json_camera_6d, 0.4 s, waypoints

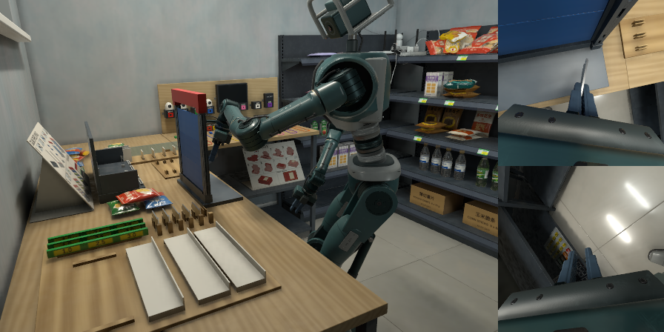R 226 215 1769, -44 74 50, 88 47 8, 17. L -147 -33 1419, -35 90 26, -5 -30 95, 2. Base. Camera 1274, -4 -96 -28
{"right": {"position": [0.226, 0.215, 1.769], "rotation": [0.173, -0.479, 0.860, 0.880, 0.467, 0.083], "gripper": 0.017}, "left": {"position": [-0.147, -0.033, 1.419], "rotation": [-0.936, -0.320, -0.146, -0.048, -0.296, 0.954], "gripper": 0.002}, "base": [0.000, 0.000, 0.000]}

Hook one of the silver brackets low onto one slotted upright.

{"right": {"position": [0.226, 0.215, 1.769], "rotation": [0.173, -0.479, 0.861, 0.880, 0.467, 0.084], "gripper": 0.017}, "left": {"position": [-0.186, -0.025, 1.471], "rotation": [-0.823, -0.329, -0.463, -0.403, -0.237, 0.884], "gripper": 0.000}, "base": [0.000, 0.000, 0.000]}
